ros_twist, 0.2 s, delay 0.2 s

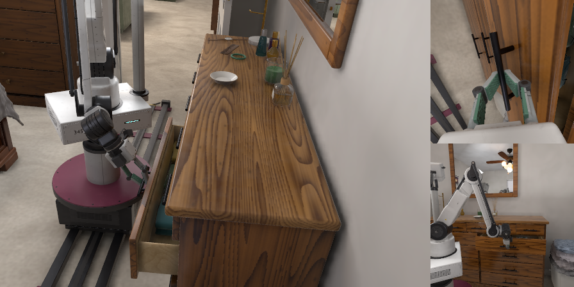R 561 -18 51, 31 47 -82, 46 68 57, 8. Camera 1530 -411 841, -71 49 -52, 52 85 8

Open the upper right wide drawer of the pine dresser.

twist: {linear: {x: -0.098, y: -0.143, z: -0.001}, angular: {x: -0.07, y: 0.05, z: -0.01}}
gripper: {position: 0.000}
